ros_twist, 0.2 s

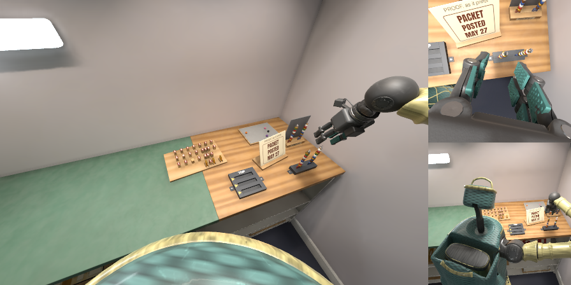R 622 -372 298, 37 3 -93, 8 -100 0, 45. Base. Camera 132 11 670, 73 10 -68, 14 -99 0

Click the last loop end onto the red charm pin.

twist: {linear: {x: -0.024, y: 0.006, z: 0.039}, angular: {x: 0.02, y: -0.15, z: -0.03}}
gripper: {position: 0.045}
cmd_vel: {linear: {x: 0.000, y: 0.000}, angular: {z: 0.00}}
